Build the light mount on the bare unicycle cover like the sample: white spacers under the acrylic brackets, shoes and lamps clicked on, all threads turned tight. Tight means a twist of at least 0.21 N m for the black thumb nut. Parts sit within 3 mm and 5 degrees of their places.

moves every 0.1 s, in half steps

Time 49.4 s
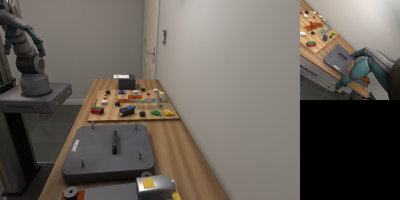C524 R410526383500600500600500503080t513490603i518589604m503590605e354499448

R502500501
Rm500499500
Ri498500500m500484499
Ri496500500m500463488
Ri496500500m501453468
Ri497500500m502464463
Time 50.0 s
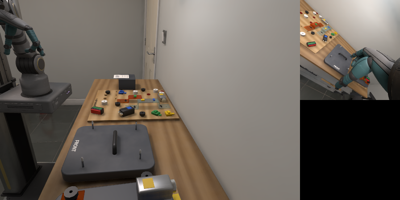C524 R410526383500600500600500503069t513490603i515589604m504553593e354499448

Rm501483472
hold
Rm500498494
Rm500500496
R502494501
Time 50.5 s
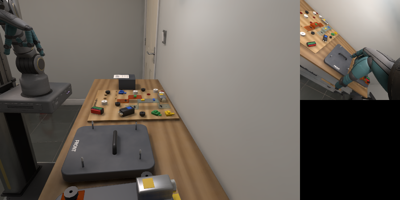C524 R410526383500600500600500503060t513489603i513589604m505536564e354499448

R502480501e501482498
R503462499e501466498
R501448498e501450498
R501446498e500446500
R502456501e499450502
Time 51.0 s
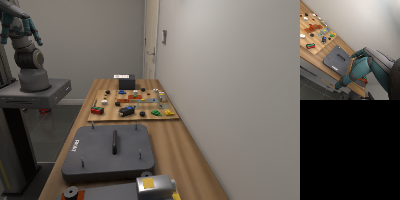C524 R410517383500600500600500503061t513489603i513589604m505537563e354493448

R502472501e499466502
hold
hold
hold
B501499501
R502500501 B505492506
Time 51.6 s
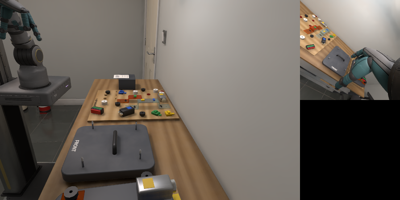C524 R410515383500600500600500503061t513489603i513589604m505537563e354489448

B514480514
B524468523
B530460529
B530460529
B524467524
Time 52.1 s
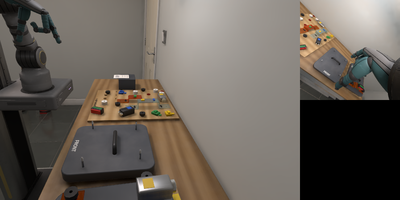C524 R429515374500600500599500511061t513489603i513589604m505537563e368489435

B514481515
hold
hold
hold
hold
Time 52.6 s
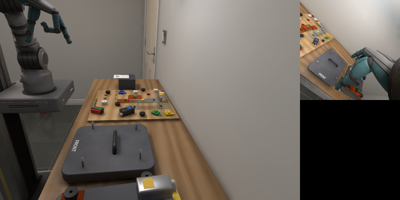C524 R435515372500600500599500513061t513489603i513589604m505537563e373489431

hold
hold
hold
R504508518500484500500t500505501i500495501
R506520538500464500500t500511501i500490501
R511544575500430500500t500512501i500488501
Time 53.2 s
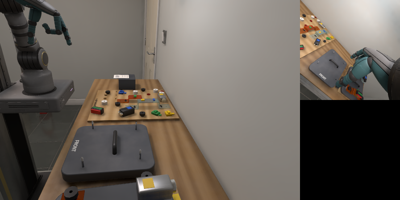C524 R435516374500600500598500520053t513494604i513583605m505537563e373488432

R515564605500400500500t500513500i500487500
R517578629500378500500t500512500i500489500
R519582639500368500500t500513500i500486500m501500499
R517584642502364501500t500502500i500498500m501500500
R516584644502364501500t500507499i500492499
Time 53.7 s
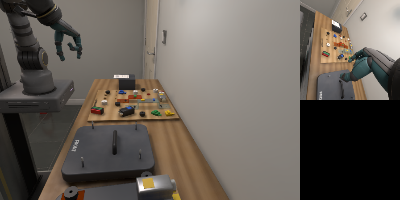C524 R438532399500600500552500585027t513512605i513566605m505537562e375488433

R517582642502364501500t500499500i500503500
R517582642500364500500
R517582642500364500500e543512497
R517582642500364500500
R518582640500364500500
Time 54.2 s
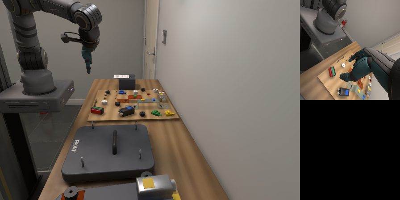C524 R441549428500600500458500591029t513511605i513568605m506537562e383490433

R518582640500364500500
R518582640500366500500
R515582637500372500500
R513580617500390500500
R509580590500416500500
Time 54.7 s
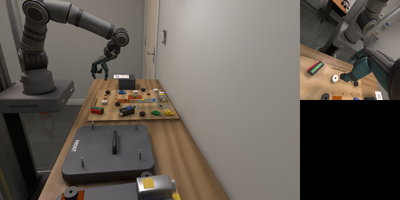C524 R445566457500600500402500520029t513511605i513568605m506537562e399496436

R506582554501448498500
R504582525
R502582505
R500582500
R499582497
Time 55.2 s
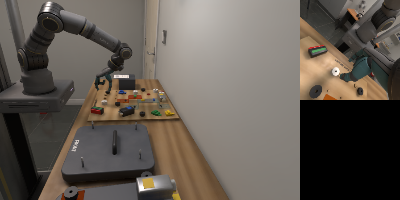C524 R445584463500600500400500497029t513511605i513568605m506537562e408503436

R501578498
R501554498
R500528500
R500508500500500500500
hold
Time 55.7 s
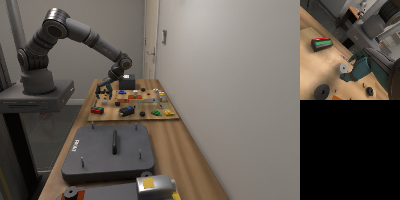C524 R445594463500600500400500497029t513511605i513568605m506537562e412508435

hold
hold
R498512499t500505500i500495500
R498526499
R498534499t500505500i500495500
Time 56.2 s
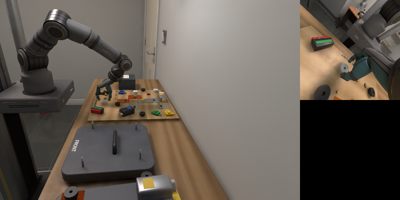C524 R445596463500600500400500497024t513514605i513565605m506537562e413508435

R500530500t500505500i500495500
R499520497t500504500i500495500
R501512498t500504500i500495500
Rt500504500i500495500
Rt500505500i500495500
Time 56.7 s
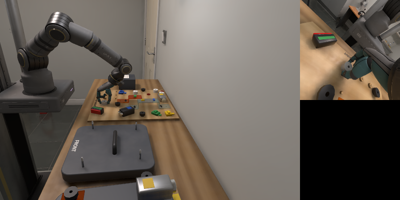C524 R445600463500600500400500497016t513519605i513559605m506537562e414511435

R500500500t500501500i500498500
Rt500505499i500495499m500500499
Rt500509497i501491497m500500497
R500498500t500511497i501490497
R500492500t500512497i501488497m500500497
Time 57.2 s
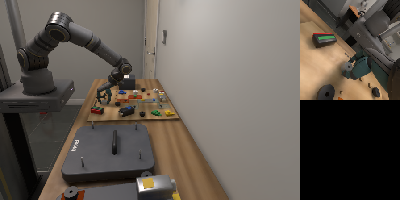C524 R445600463500600500400500497013t513521604i513557605m506537560e414511435

R501482498m500500497
R500460491500506500500
R501440478500518500500i502489497m500500497
R503440445500544500500
R507452410500570500500
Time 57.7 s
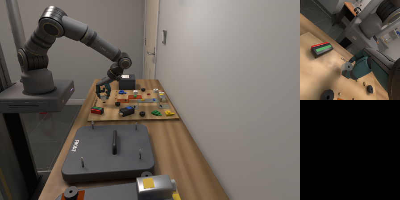C524 R445591458501600500401501511013t513521604i513556605m506537556e410506434

R510464375500594500500m500500498
R511466357502608501500
R511464348500616500500
R510462347500618500500m500501498
R511464346500620500500
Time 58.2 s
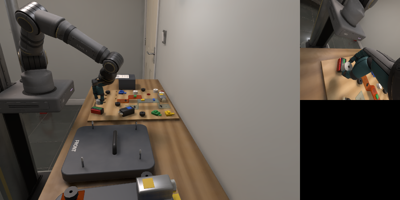C524 R448584429500600500437500578014t513521604i513556605m506537553e398504423

R510468347500618500500
R511476350500616500500
R511482357500610500500e459520459
R510490384500590500500
R506494416500566500500
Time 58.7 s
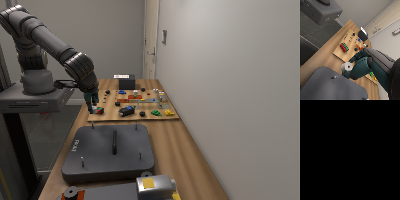C524 R450580402500600500505500600014t513521604i513556605m506538553e389507414

R503498454500536500500
hold
hold
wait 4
R503498504
hold
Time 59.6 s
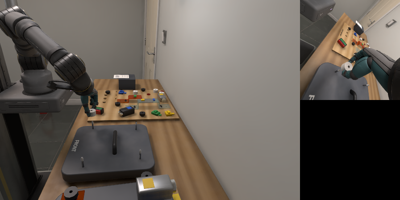C524 R450579396500600500521500598014t513521604i513556605m506538553e388507413

hold
hold
hold
R500516500
R497532501
R497542501
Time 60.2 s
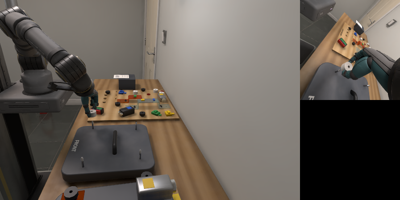C524 R450581397500600500520500598014t513521604i513556605m506538553e388508413

R498538499
R500528500
R502520501
R502512501
hold
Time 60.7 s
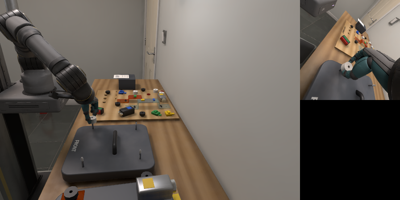C524 R450587396500600500521500598014t513521604i513556605m506538553e388510411

hold
hold
R500516500
R500530500
R502540501
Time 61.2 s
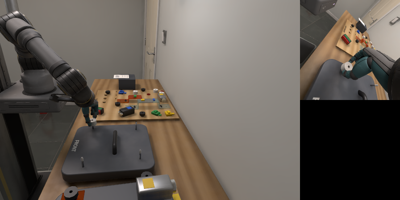C524 R450591396500600500520500598014t513521604i513556605m506538553e389511411

R502534501
R501526503
R500516500
hold
hold
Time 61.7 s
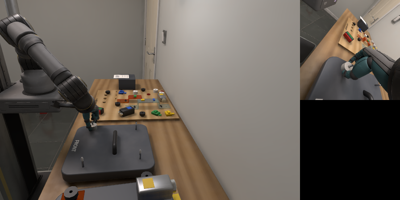C524 R450595396500600500521500598014t513520604i513557605m506538553e390514409

hold
Rt501509498i501492498
R502498501t500503500i500497500
Rt500499500i500501500
R502492501t500499500i500501500
R501460503t500498500i500502500
R501424503500502500500t500498500i500502500
R505414516500506500500t500494500i500506500m500500501
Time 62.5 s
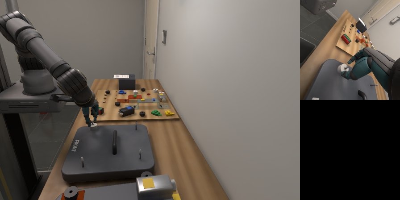C524 R450588397500600500521500598018t512518605i512560606m506538553e389511411

R510432535500512500500t500492500i500509500m500499505
R522470572500524500500t500494500m500498506
R534498606500536500500m499499506
R542514634500548500500m499500505
R548516648500552500500
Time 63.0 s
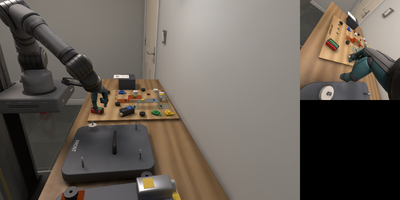C524 R456583415500600500542500591028t512511605i512568606m505536561e386500419

R546514652500554500500
R547512654500554500500m500500501
R547512654500554500500
R547512654500554500500
R547510654501554498500
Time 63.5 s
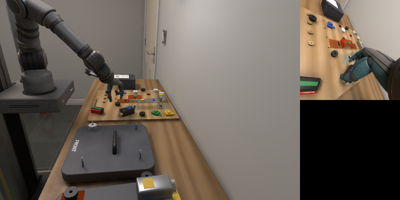C524 R465586446499600499573501568029t512511605i512568606m505536562e387491433

R548510653501554498500
R545510644501552498500
R543510636500548500500
R539510623501542498500
R534508606501536498500
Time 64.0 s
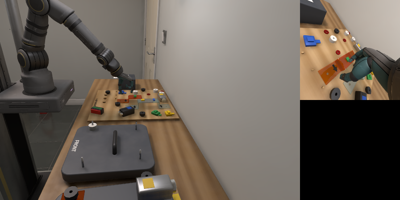C524 R474588475499600500592501539029t512511605i512568606m505536562e393489449

R530508594501532498500
R528508589500530500500e517506608
R526508588500530500500
R528510589500530500500
R528510589501532498500
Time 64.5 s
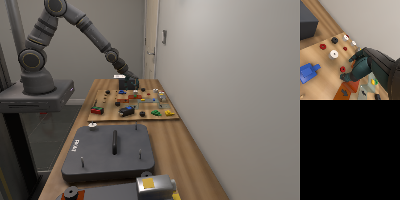C524 R479591493499600500598501518029t512511605i512568606m505536562e398490472

R527514584499530497500
R523520574499526497500
R516520553499518497500
R508514530
hold
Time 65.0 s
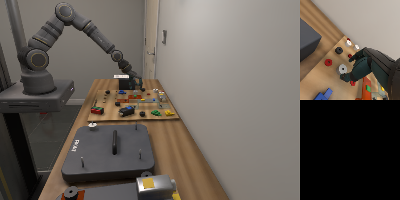C524 R483594505500600500600500503029t512511605i512568606m505536562e396498492

hold
hold
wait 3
R500500496
hold
R500500496
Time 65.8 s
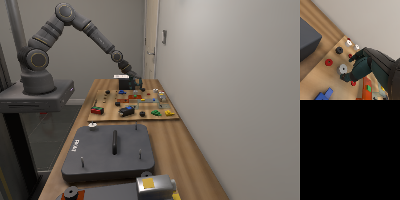C524 R483594505500600500600500503029t512511605i512568606m505536562e396498493

hold
hold
R499512497t500503500i500497500
R498526499t500505500i500495500
R498534499t500505500i500495500
R500530500t500505500i500494500
